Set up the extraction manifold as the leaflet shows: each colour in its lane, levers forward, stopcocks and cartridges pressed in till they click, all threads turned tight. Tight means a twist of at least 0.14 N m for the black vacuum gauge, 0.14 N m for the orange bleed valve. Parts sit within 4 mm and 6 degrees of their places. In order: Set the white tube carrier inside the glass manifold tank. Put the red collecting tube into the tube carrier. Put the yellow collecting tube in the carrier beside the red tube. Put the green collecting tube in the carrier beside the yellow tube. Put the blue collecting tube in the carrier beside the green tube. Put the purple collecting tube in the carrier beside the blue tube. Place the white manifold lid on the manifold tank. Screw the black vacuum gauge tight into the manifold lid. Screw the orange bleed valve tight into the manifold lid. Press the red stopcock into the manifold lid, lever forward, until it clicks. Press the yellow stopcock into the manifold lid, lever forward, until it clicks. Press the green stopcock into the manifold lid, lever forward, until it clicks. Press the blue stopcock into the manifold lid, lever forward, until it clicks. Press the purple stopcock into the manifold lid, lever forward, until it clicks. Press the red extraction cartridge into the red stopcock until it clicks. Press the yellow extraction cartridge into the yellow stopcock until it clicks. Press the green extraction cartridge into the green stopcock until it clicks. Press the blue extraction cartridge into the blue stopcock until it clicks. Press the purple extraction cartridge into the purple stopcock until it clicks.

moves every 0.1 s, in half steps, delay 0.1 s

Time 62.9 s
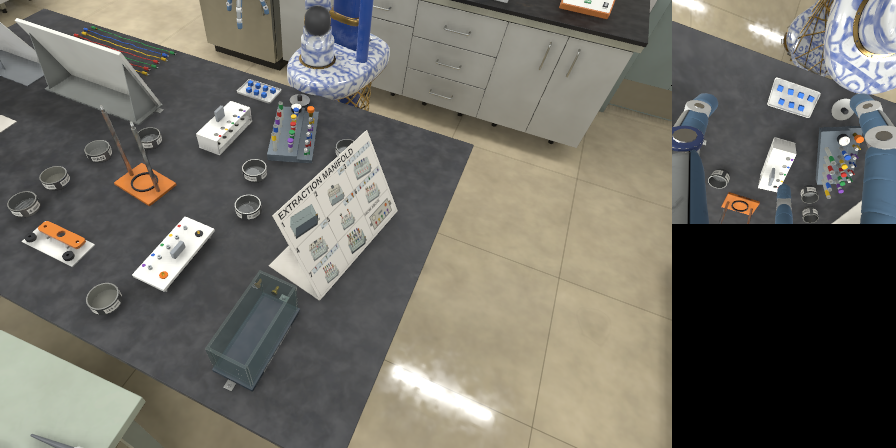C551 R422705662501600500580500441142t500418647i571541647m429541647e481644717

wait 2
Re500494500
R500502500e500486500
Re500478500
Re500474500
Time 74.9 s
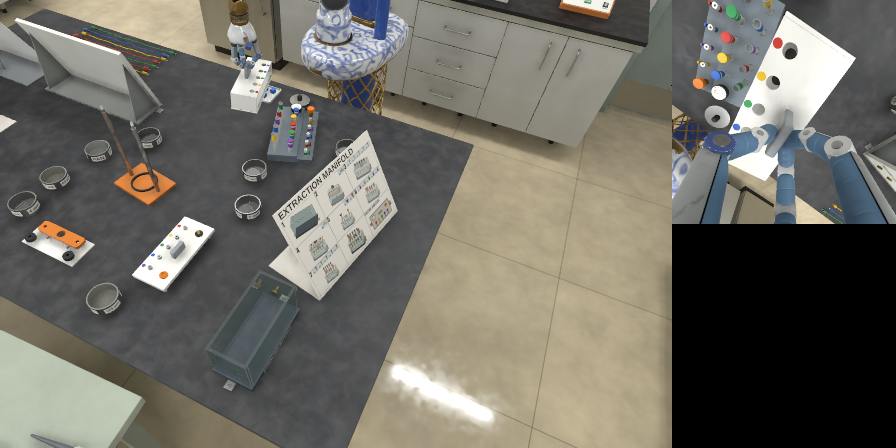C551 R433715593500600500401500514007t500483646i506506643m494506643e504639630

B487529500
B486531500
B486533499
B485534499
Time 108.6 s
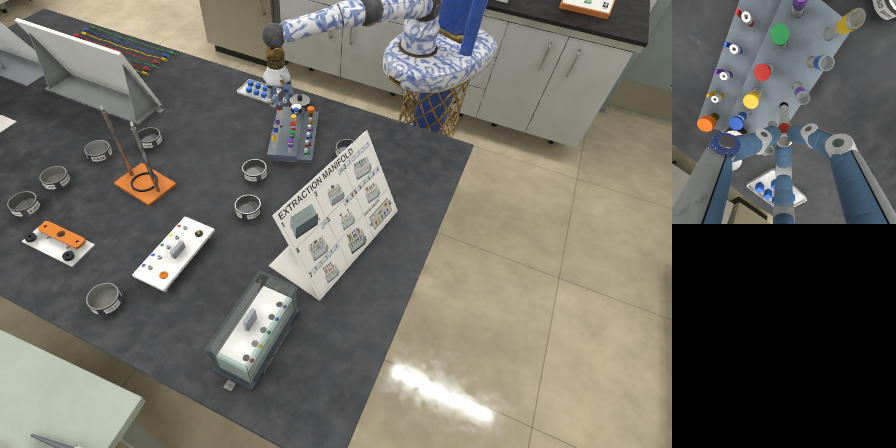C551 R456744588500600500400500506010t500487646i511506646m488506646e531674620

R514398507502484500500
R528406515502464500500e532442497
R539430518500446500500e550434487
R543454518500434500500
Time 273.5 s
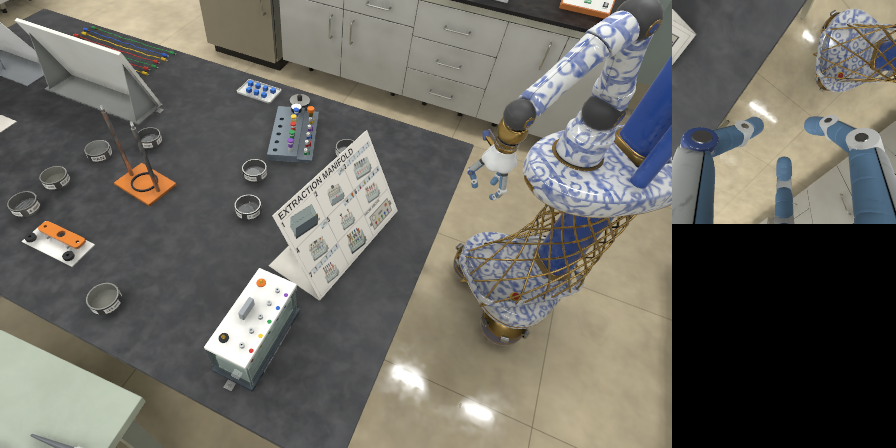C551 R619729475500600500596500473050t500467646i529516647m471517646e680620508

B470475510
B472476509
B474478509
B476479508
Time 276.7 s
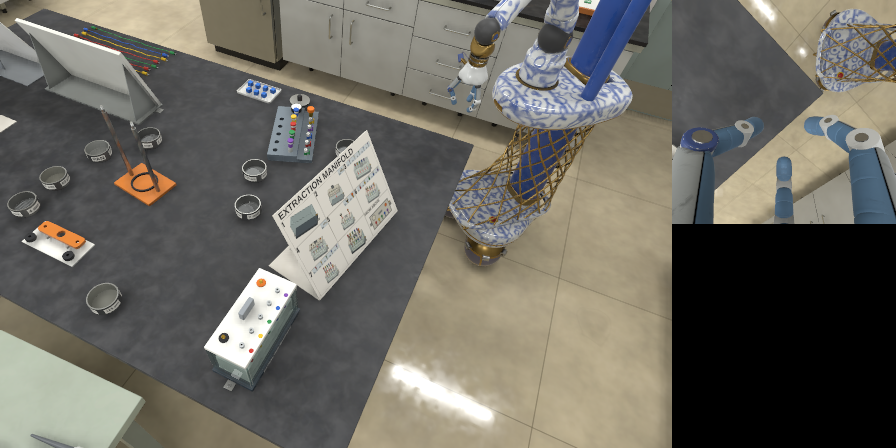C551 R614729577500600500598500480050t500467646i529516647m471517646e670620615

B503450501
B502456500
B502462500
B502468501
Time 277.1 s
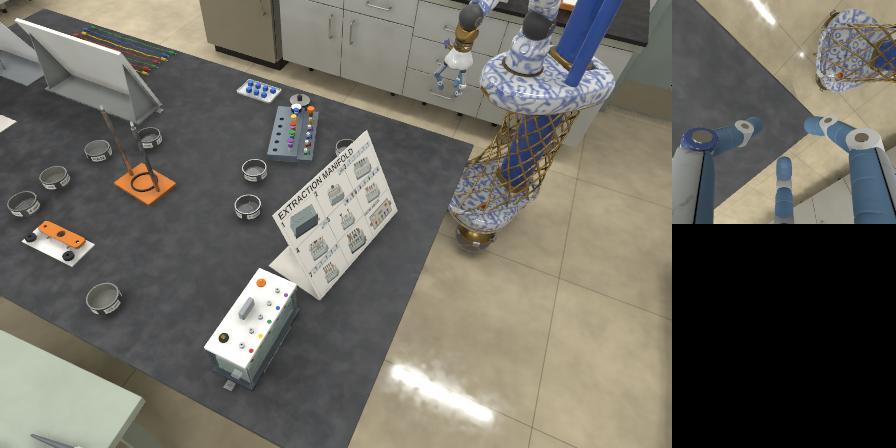C551 R607729596500600500598500480050t500467646i529516647m471517646e663620634

B502474501
B502482500
B501489500
hold
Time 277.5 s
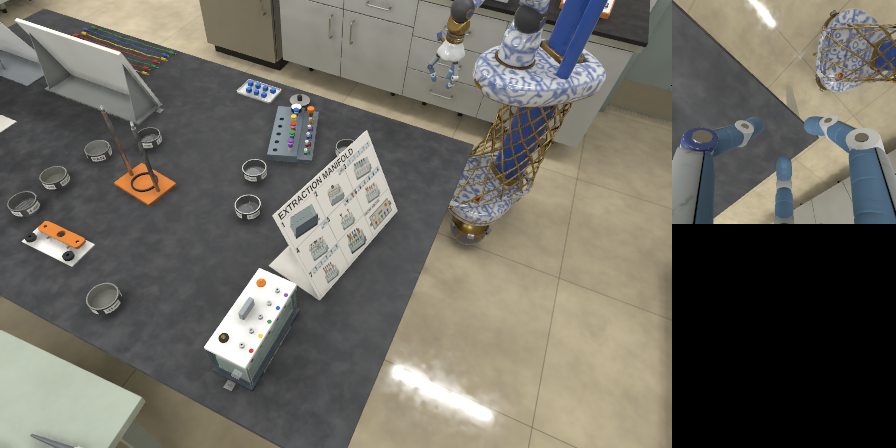C551 R603729605500600500598500480050t500467646i529516647m471517646e660620641

B504497500
B510495500
B517491500
B523487499
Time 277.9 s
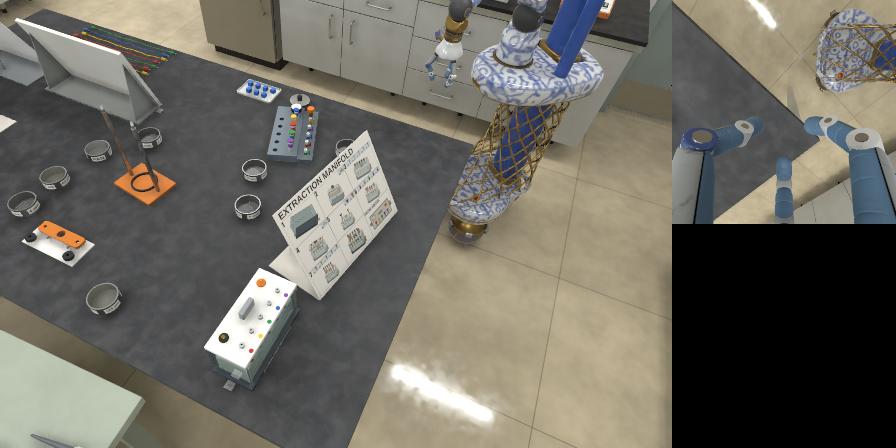C551 R600729606500600500598500480050t500467646i529516647m471517646e656620642

B528484499
B533481499
B537479499
B541477499
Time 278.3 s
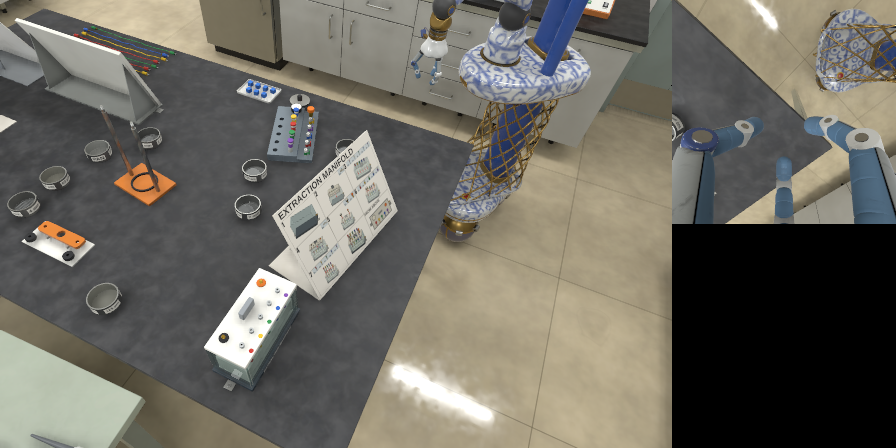C551 R585729609500600500598500480050t500467646i529516647m471517646e640620646

B543476499
B545475500
B545474499
B545474499
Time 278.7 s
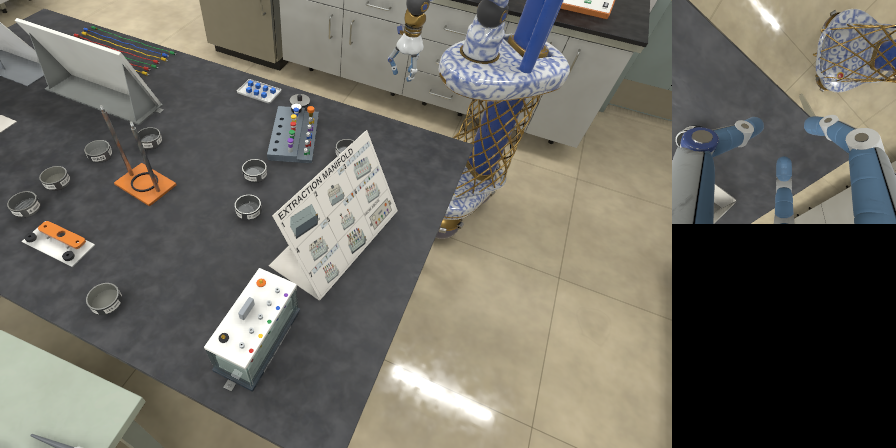C551 R564729614500600500598500480050t500467646i529516647m471517646e618620651

B543476499
B540477499
B537479499
B533481500
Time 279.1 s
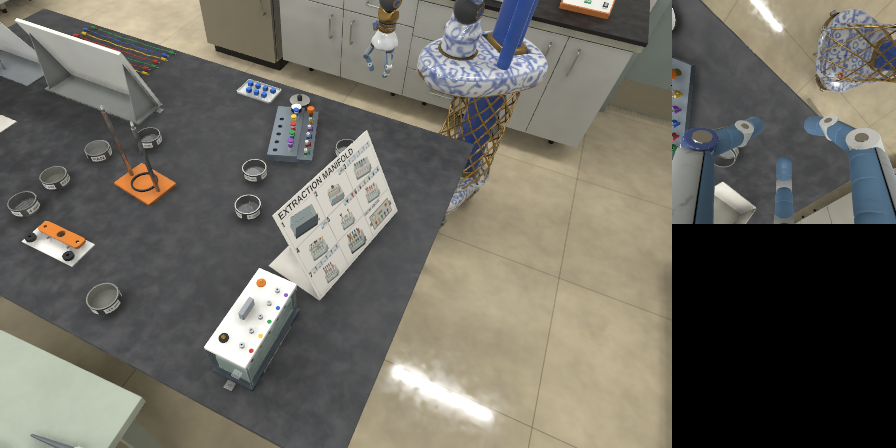C551 R544730619500600500598500480050t500467646i529516647m471517646e599620655

B528484500
B522487500
B516491499
B510495499
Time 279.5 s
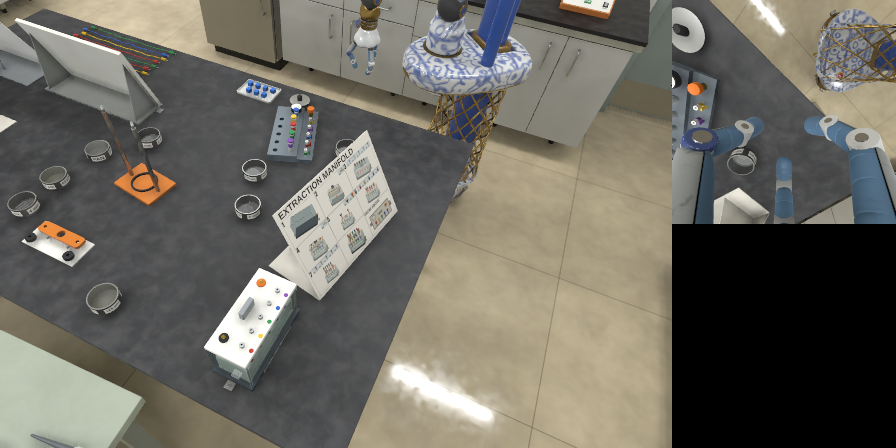C551 R531730622500600500598500480050t500467646i529516647m471517646e588620657

hold
hold
hold
hold
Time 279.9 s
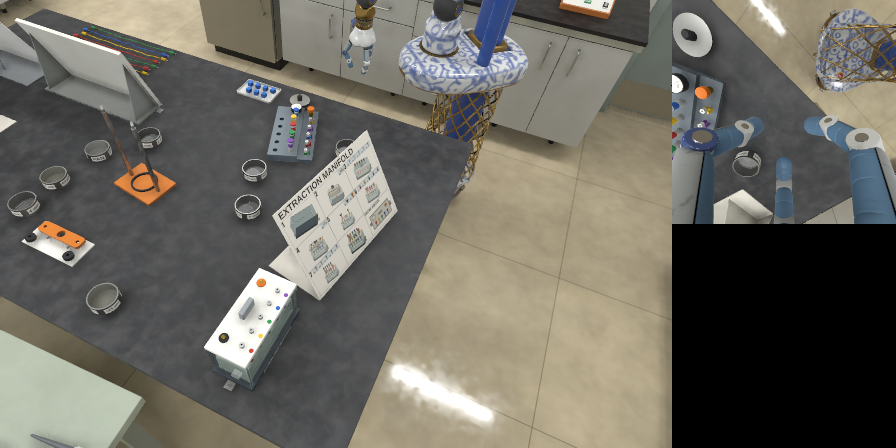C551 R529729622500600500598500479050t500467646i529516647m471517646e586620658

R481506496500514500500
R460512492500532500500
R434518487500550500500
R419522484498562500500
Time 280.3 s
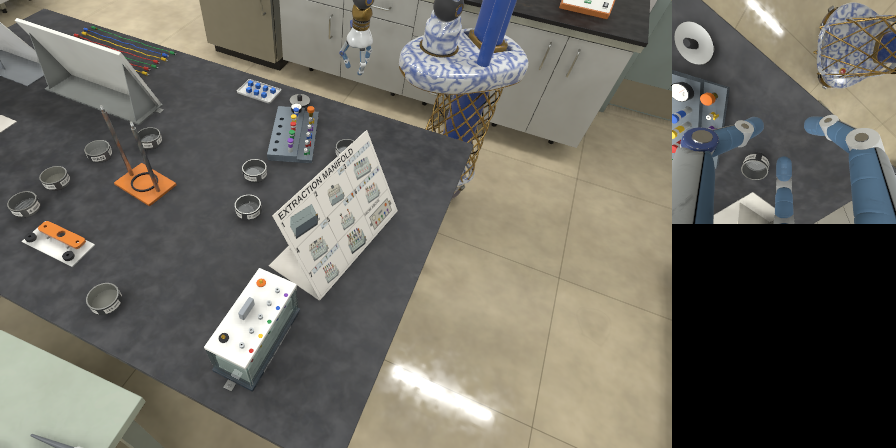C551 R523731621500600500593500464050t500467646i529516647m471517646e581624653

R413526484498568500500
R413526484500568500500
R413526484500568502500
R411526484498570502500
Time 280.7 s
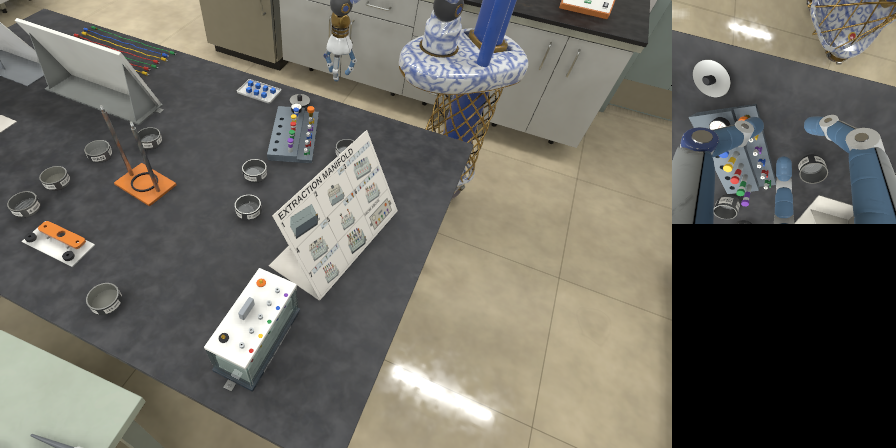C551 R505737617501600501565500424050t500467646i529516647m471517646e568635644

R411526484498570502500e447568462
R411526484498570502500e446576464
R412528482498568502500e443582473
R413532484498568502500
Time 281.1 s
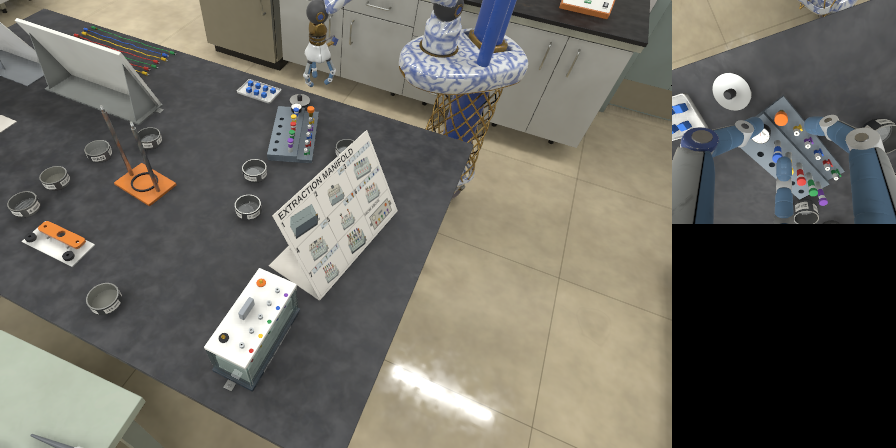C551 R486743614501600501518500402050t500467646i529516647m471517646e555651637

R421548486498560502500
R438564488498546502500
R464564493498528502500
R487552497
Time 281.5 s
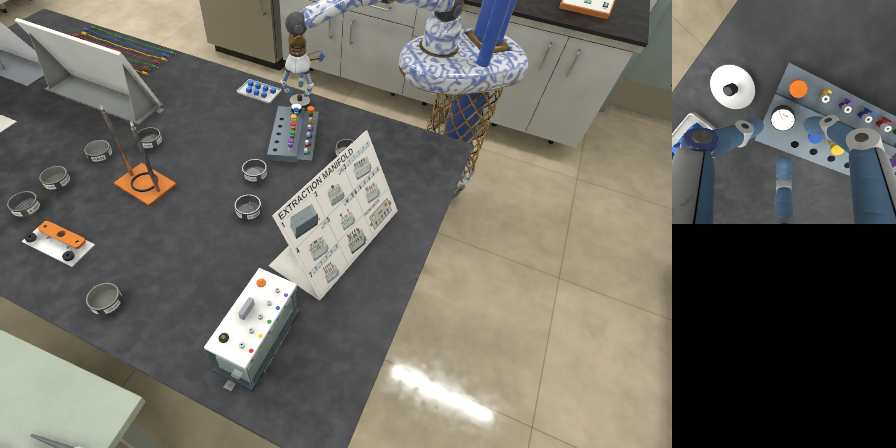C551 R471754611501600501479501402050t500467646i529516647m471517646e545671636

R498528498
R500508500498500502500
hold
R500498500
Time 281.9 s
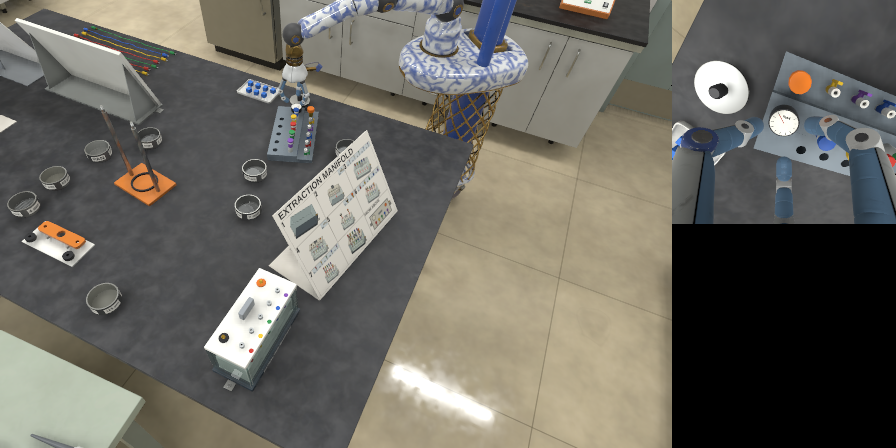C551 R470759611500600500476500403050t500467646i529516647m471517646e544672635

R498502500
R500516502
R502532502
R502538500
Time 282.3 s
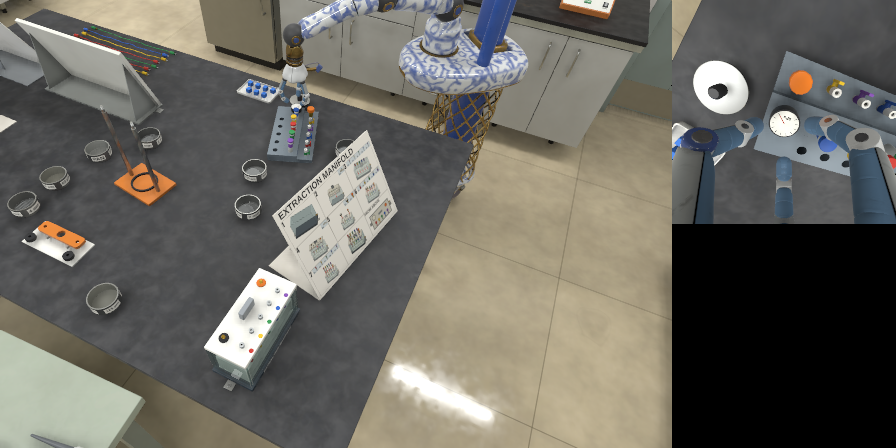C551 R470762611500600500477500403050t500467646i529516647m471517646e544673635

R500536500
R498528500
R500518500
R500508500
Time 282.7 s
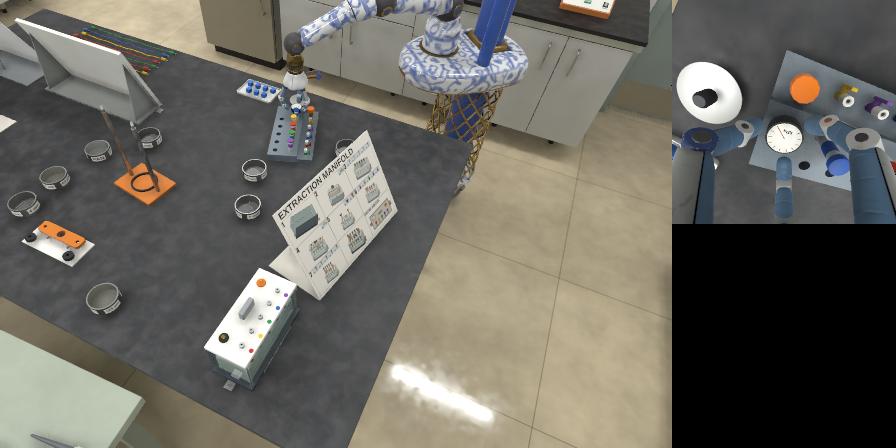C551 R470769611500600500476500403050t500467646i529516647m471517646e543677635

R500502500
hold
Rt500504500i496498500m504498500
hold
Rt500504500i496498500
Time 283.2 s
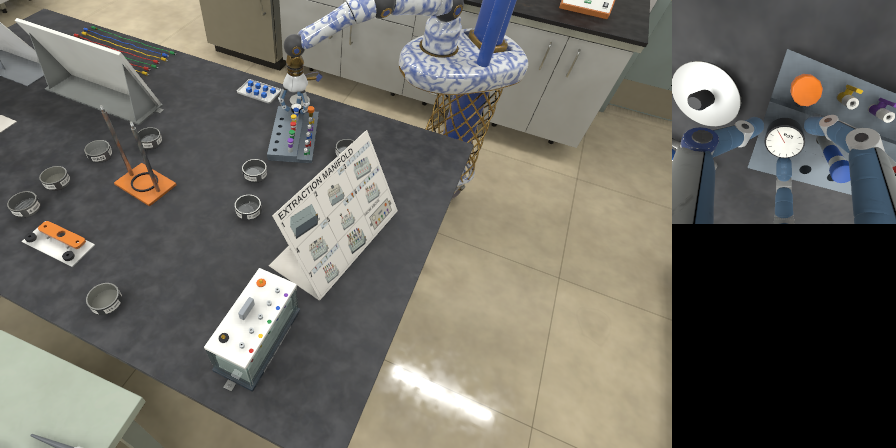C551 R470770611500600500476500403046t500469646i527515647m473516646e543677635

Rt500504500i496498500m503498500
Rt500504500i496498500m503498500
Rt500504500i498499500m503498500
Rt500502499i496498498
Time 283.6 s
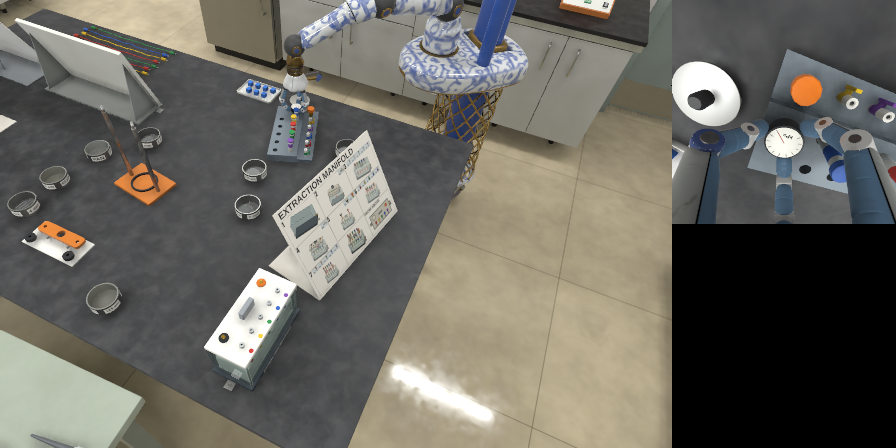C551 R470769611500600500477500403039t500473647i524514647m476514647e543677635

Rt500508497i488493495m510494496
Rt500514494i482489491m517490492
Rt500511496i486491494m514492494
hold
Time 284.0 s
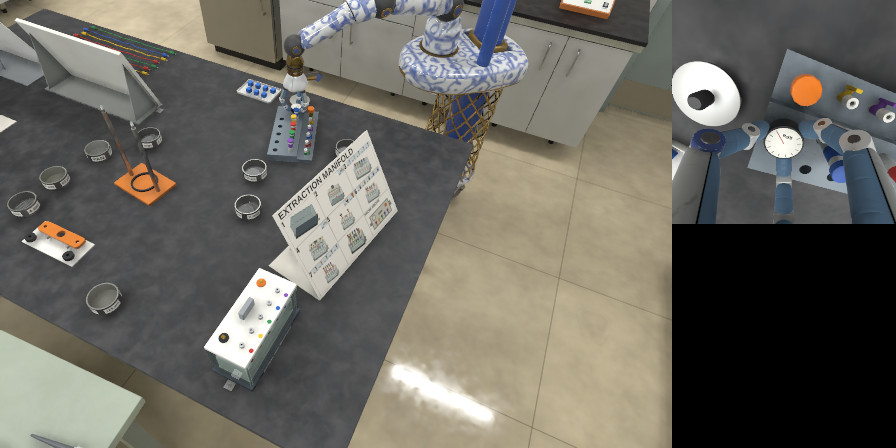C551 R470770611500600500477500403036t500474646i522513646m477513646e543677635

hold
R500488500
R502474500
R502460502
R500448502
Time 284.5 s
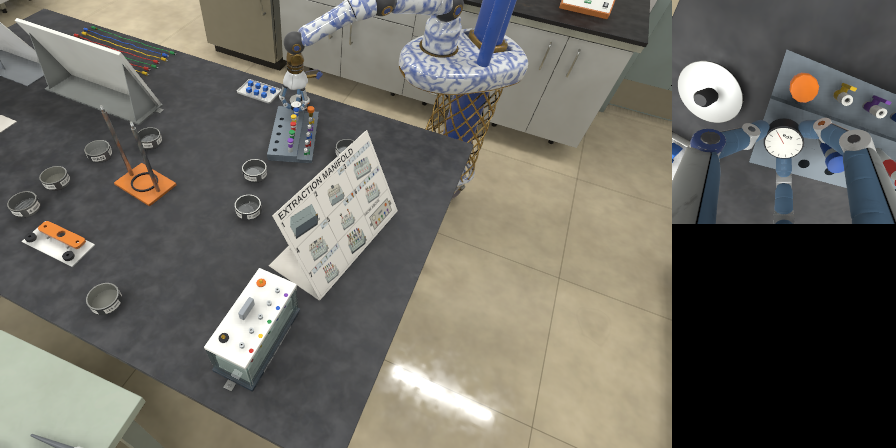C551 R470765611500600500477500403036t500474646i522513646m477513646e544674635

R500430502t500512495i485490493m515492493
R500416500t500514495i483489492m517490492
R502408502500496500500t500516493i481488490m519489490e513464501
R503406504500490500500m519489491
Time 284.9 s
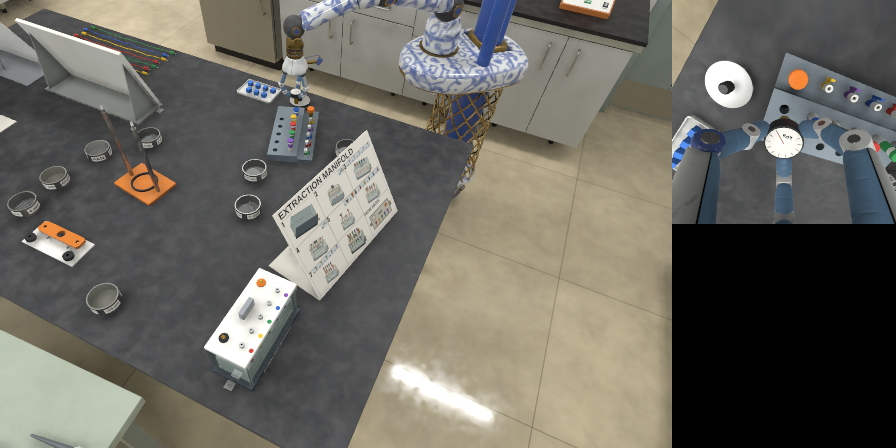C551 R470748611500600500478500403036t500474646i522513646m477513646e546666636

R505412503502470500500
R507424505502452498500
R509440504502442498500
R509452504500436500500
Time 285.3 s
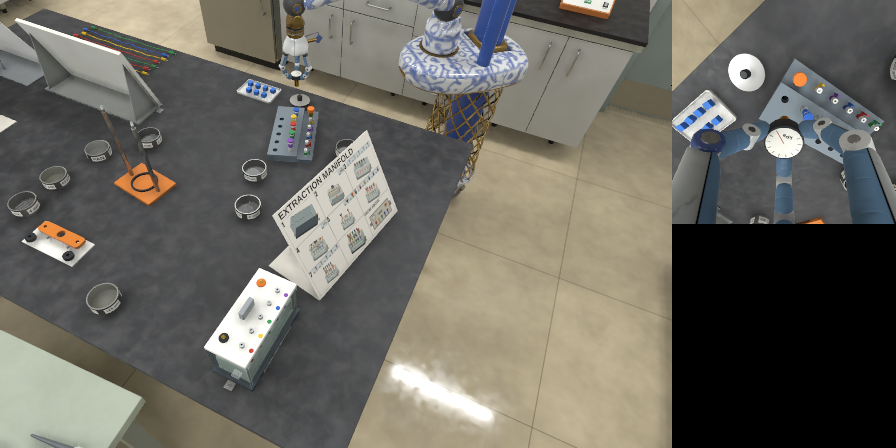C551 R472731612500600500509500400035t500475646i522513646m478513646e548659639

R509456504500434500500
R511456506502436500500
R509460506502440500500
R507466505500448500500
